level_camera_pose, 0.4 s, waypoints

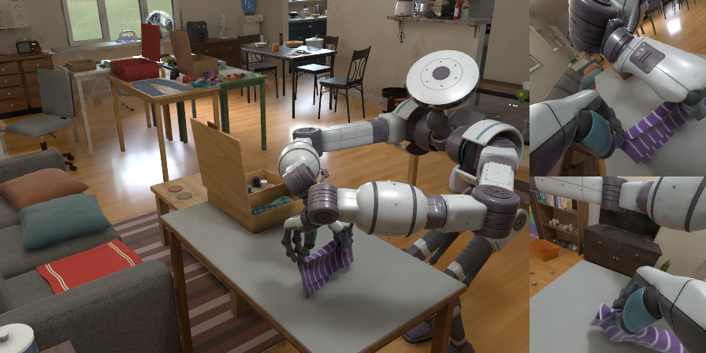R 227 797 1290, 23 96 17, 59 0 -81, 0, tips 22 47 154, 30 63 155, 6 59 154. L 85 773 1189, 0 100 -1, 58 -1 -81, 0, tips 21 -55 150, 30 -67 153, 6 -67 153. Base. Camera 915, -1 40 92, 100 3 0
R557699573523596517559500419000t500500500i500500500m500500500 L521693547500600499558499419000t500500500i500500500m500500500 B500500500

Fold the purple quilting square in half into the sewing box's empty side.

R558699586524596518559500419000t501521492i499485494m501495497 L522693560500600499558500419000t502491497i499507497m500502499
